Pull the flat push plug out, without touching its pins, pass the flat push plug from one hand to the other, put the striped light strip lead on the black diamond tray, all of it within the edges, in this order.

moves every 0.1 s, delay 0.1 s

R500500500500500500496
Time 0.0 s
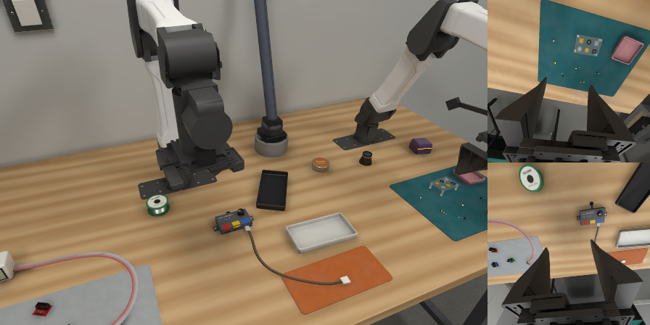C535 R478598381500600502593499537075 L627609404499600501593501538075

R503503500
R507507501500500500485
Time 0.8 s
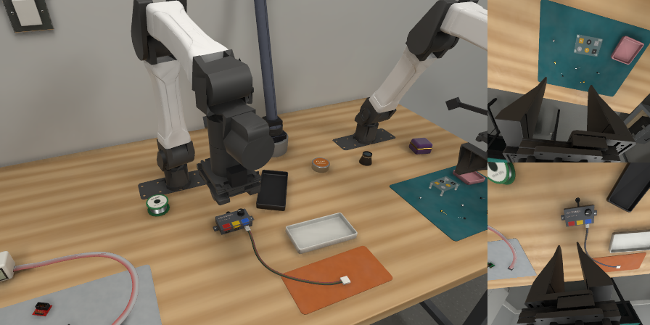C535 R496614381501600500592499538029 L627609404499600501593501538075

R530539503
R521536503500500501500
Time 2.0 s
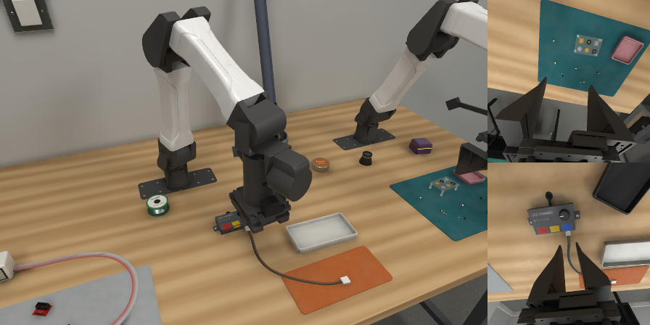C535 R504628382501600499593499538026 L627609404499600501593501538075

R498514503499505502500
R498517503499506502500
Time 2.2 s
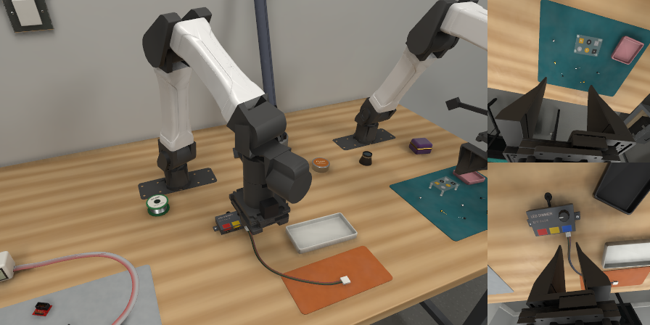C535 R504629382501600499594500535023 L627609404499600501593501538075

R498518502
R499517501
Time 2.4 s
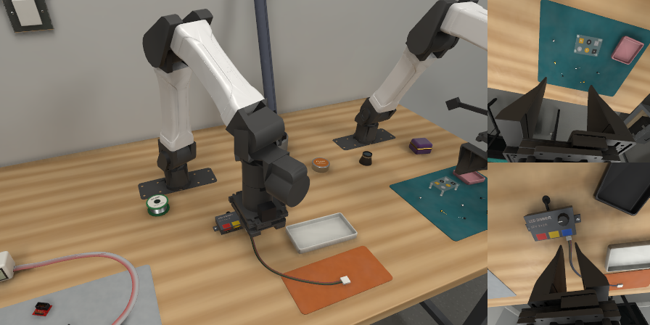C535 R504632382500600499595500532023 L627609404499600501593501538075

R499513500499501501500
R499510501
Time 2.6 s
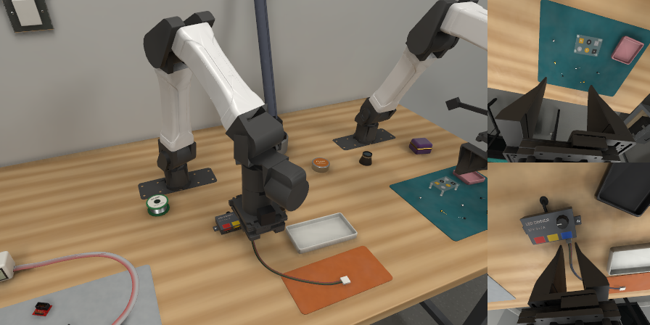C535 R504634382500600498595500532023 L627609404499600501593501538075

R499507501
hold
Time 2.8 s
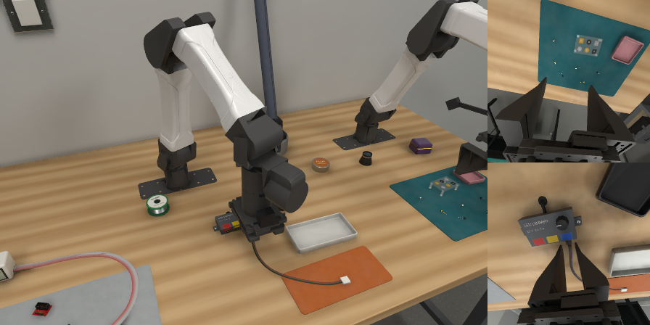C535 R504635382500600498595501532023 L627609404499600501593501538075

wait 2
R500506501501500502500
R501508500
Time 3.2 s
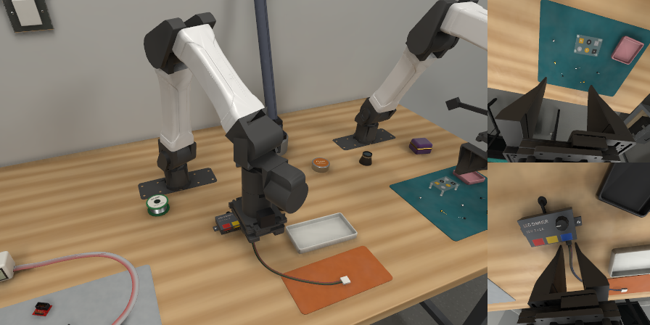C535 R504635382500600498595501532023 L627609404499600501593501538075

R501508500
R502506499500501501500
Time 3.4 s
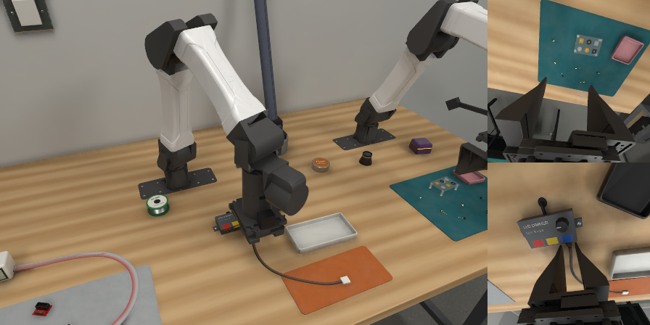C535 R504636382499600499595501532023 L627609404499600501593501538075

hold
hold
R502505498499501501494
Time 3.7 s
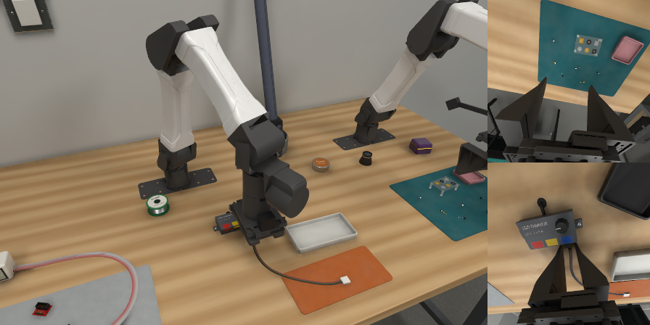C535 R504637382499600499595501532023 L627609404499600501593501538075

R502504497499501501478
R501503498499500501500
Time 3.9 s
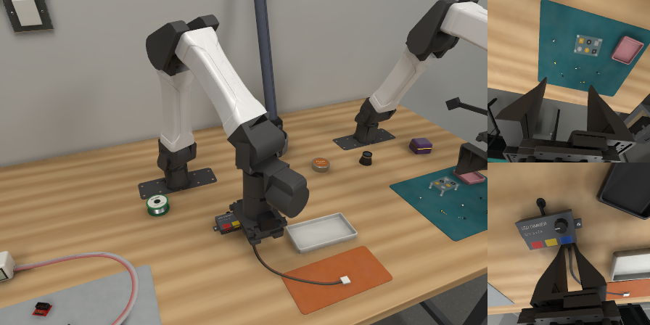C535 R504637382499600499595501531009 L627609404499600501593501538075

R501501498500500500500
R505500491497500499500
R510500484494500497500
R514499478491500495500
R518498472488500494500
R521498466485501492500
R523497460483501491500
R526495457481501490500
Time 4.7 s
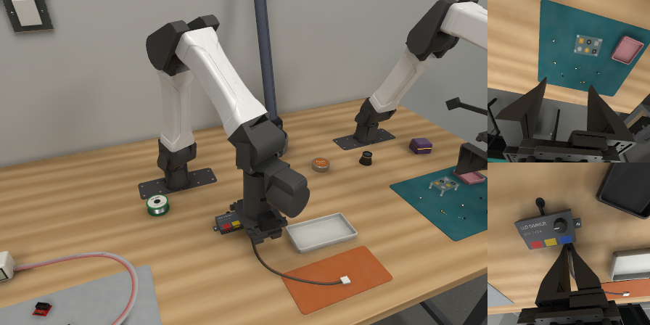C535 R504636382499600499595501531009 L627609404499600501593501538075

R528494453480501489500
R529493450479501489500
